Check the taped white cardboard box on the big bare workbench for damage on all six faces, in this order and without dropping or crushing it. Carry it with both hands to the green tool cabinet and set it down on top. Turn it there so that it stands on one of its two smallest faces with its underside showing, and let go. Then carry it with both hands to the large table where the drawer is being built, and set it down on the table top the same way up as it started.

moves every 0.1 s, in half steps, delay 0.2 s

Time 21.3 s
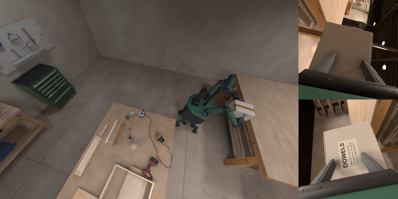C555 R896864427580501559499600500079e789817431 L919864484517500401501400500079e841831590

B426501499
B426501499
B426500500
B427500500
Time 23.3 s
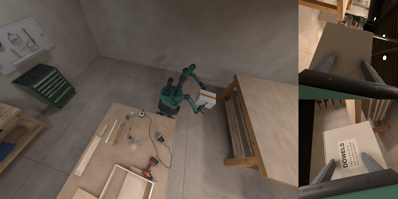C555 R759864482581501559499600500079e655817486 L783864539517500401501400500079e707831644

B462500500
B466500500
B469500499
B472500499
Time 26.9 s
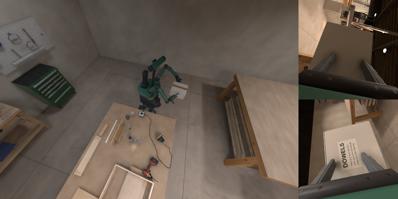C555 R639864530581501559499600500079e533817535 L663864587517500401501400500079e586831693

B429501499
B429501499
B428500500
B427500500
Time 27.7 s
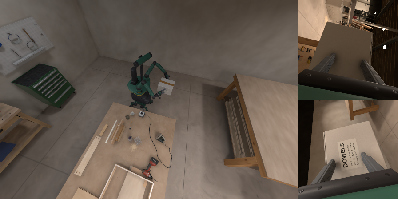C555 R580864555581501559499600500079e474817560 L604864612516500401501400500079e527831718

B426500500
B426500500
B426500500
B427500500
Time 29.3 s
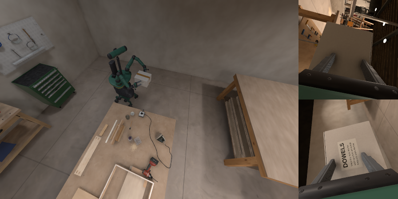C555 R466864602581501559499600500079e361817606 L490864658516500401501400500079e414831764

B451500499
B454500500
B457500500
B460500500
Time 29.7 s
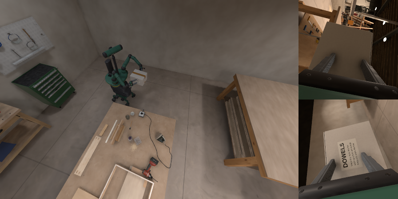C555 R444864610581501559499600500079e340817615 L468864667516500401501400500079e393831772

B463500500
B466500500
B469500500
B473500500
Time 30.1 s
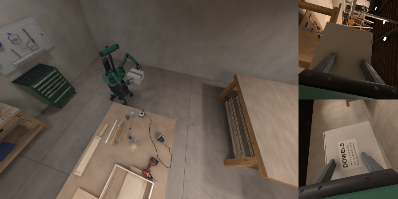C555 R428864617581501559499600500079e324817621 L452864674516500401501400500079e378831779

B477500500
B480500500
B483500500
B487500500
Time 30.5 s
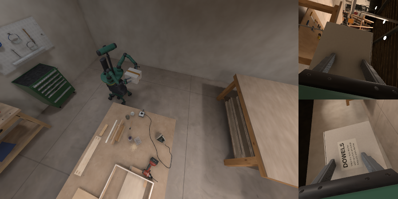C555 R418864621581501559499600500079e314817625 L441864678516500401501400500079e368831783

B491500500
B494500500
hold
hold
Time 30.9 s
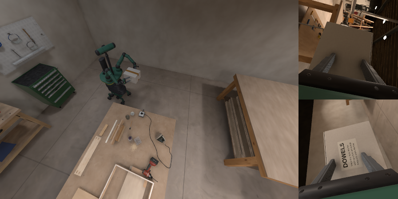C555 R413864623581501559499600500079e310817627 L436864680516500401501400500079e364831785

hold
hold
B499499498
B499497495
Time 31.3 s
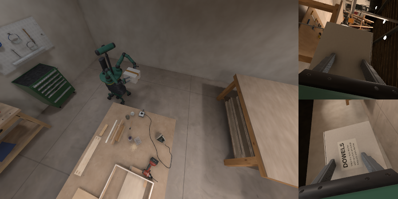C555 R413864623581501559499600500079e310817627 L437864680516500401501400500079e364831785

B498495492
B498494490
B497493488
B497492486
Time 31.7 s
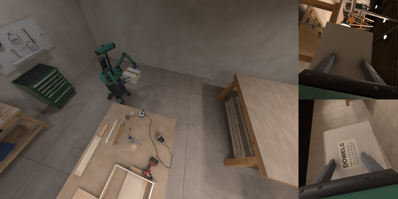C555 R410864620582501557499600500079e307817625 L435864677514500401501400500079e364831782

B497491485
B497491484
B496491484
B496491484
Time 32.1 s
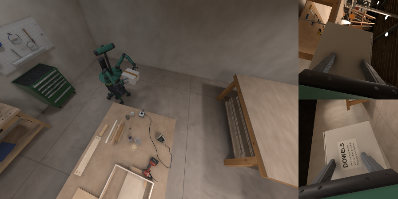C555 R403864612585501553499600500079e300817621 L431864667510500401501400500079e364831775

B496491484
B497492486
B497493487
B498494489
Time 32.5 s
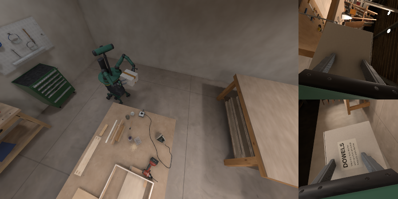C555 R395864603587501549499600500079e293817618 L425864657505500400501400500079e365831769

B498495491
B499496494
B499498496
hold
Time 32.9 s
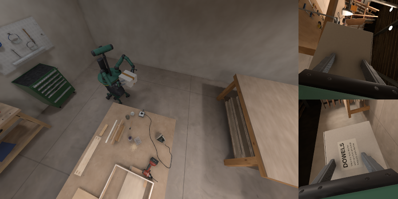C555 R390864598589501546499600500079e289817616 L422864651502500400501400500079e365831765

B500499498
B499497496
B498496494
B498494491
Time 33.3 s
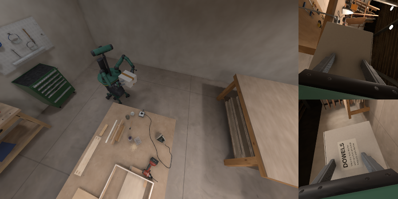C555 R389864597589501546499600500079e288817616 L421864650501500400501400500079e365831763

B498493488
B497492487
B497492486
B497491484
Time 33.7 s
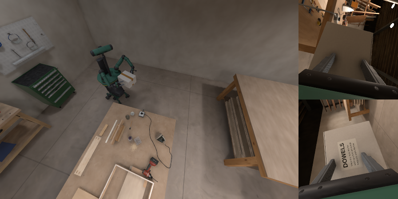C555 R383864592590501543499600500079e282817614 L417864643498500400501400500079e364831759

B496491484
B496491484
R513486532 B496491484
B497492485
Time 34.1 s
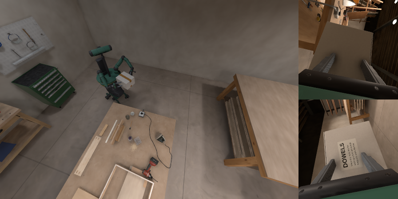C555 R375864584592501539499600500079e275817611 L411864634493500400501400500079e364831752

B497493487
B497493489
B498494490
B499496492
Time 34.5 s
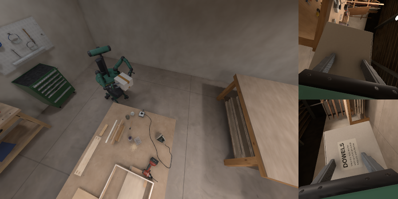C555 R367864578594501534499600500079e268817609 L405864626489500401501400499079e363831746

B499498495
hold
B500499499
B499498497
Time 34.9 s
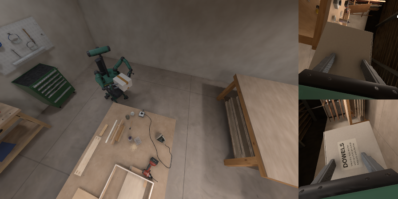C555 R363864575595501532499600501079e266817608 L402864622487500401501400499079e363831744

B498496494
B498495492
B498493489
B497492487
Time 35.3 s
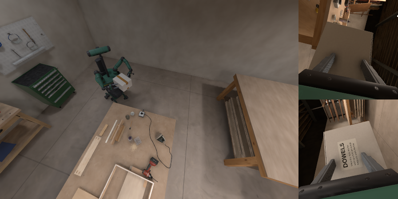C555 R361864574595501531499600500079e263817608 L400864621486500401501400500079e362831742

B497492486
B497492485
B497491484
B496491484
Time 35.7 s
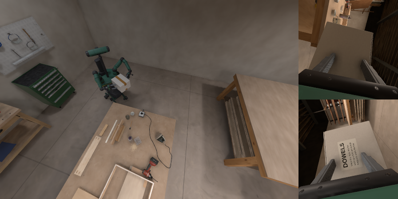C555 R352864568596501527499600500079e256817606 L394864613482500402501400499079e361831736

B496491484
B497491485
B497492486
B497493488
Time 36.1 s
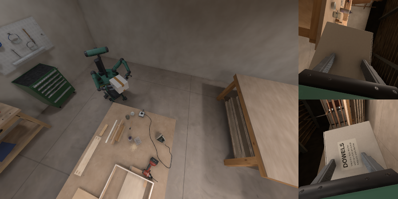C555 R342864562597501523499600500079e248817605 L386864605477500403501400499079e359831729

B498494490
B498496492
B499497494
hold
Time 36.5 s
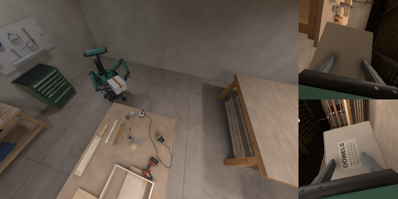C555 R335864558598501519499600501079e243817604 L380864599473500404501400499079e358831725

B500499499
B499499497
B498497495
B498495493
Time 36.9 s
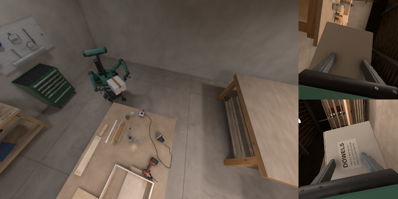C555 R333864557598501518499600501079e242817604 L379864598472500404501400499079e358831723

B498494490
B497493487
B497492486
B497491485
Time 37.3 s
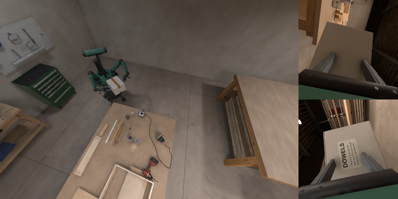C555 R327864554599501516499600500079e237817604 L374864594470500405501400499079e356831720

B497491484
B496491484
B496491484
B497491485
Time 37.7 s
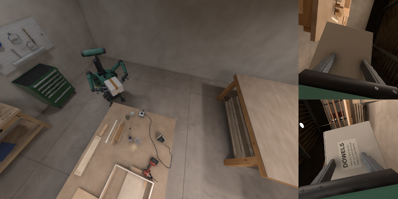C555 R317864549599501511499600501079e229817603 L366864587465500406501400499079e354831713

B497492486
B497493487
B497494489
B498495492
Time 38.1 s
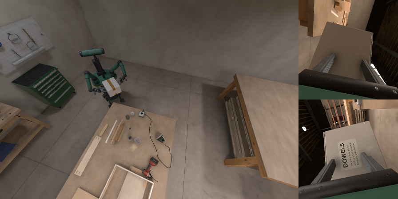C555 R307864545600501506499600501079e221817603 L357864581461500408501400499079e351831708

B499496494
hold
B500499498
B499499497
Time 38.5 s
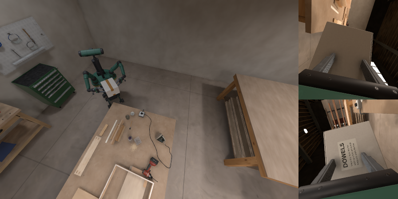C555 R301864543600501504499600501079e218817603 L352864578459500409501400499079e350831705

B499498496
B499496493
B498494490
B497493488
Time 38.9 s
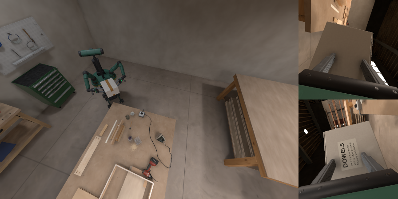C555 R300864543600501503499600500079e216817603 L351864577458500409501400499079e349831703

B497492487
B497491485
B496491484
B496491484
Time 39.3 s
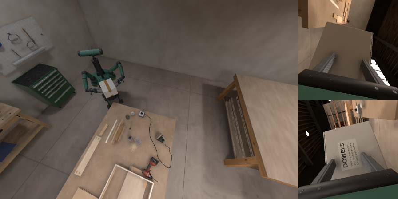C555 R291864540600501499499600501079e209817604 L343864572454500411501400499079e346831698

B496491484
B497491485
B497492486
B497493487
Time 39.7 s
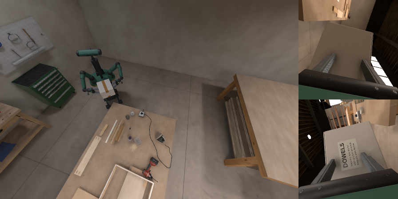C555 R279864537600501494499600501079e201817605 L333864566450500413501400499079e343831692

L464486493498506498500 B497494488
B498495491
B499496494
B499497496
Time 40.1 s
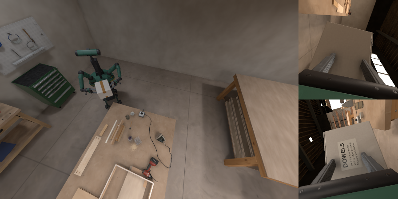C555 R270864535600501490499600500079e196817606 L325864562447500415501400499079e340831688

hold
B500499498
B499498496
B498496493
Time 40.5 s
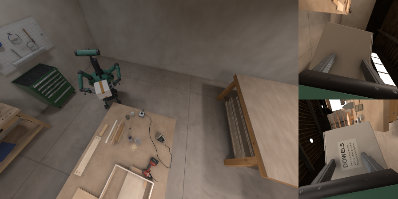C555 R267864535599501489500600501079e194817606 L323864561446500416501400499079e340831687

B498495491
B498493489
B497492487
B497492485
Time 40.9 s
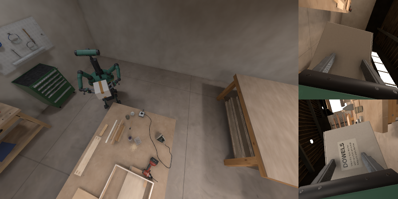C555 R263864534599501487499600500079e190817607 L319864559444500417501400499079e337831684

B497491484
B496491484
B496491484
B497491484
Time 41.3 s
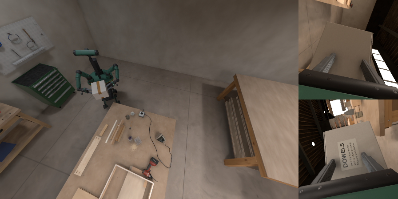C555 R251864532598501482499600500079e182817609 L309864554440500420501400499079e333831679

B497491485
B497492487
B497494489
B498495491
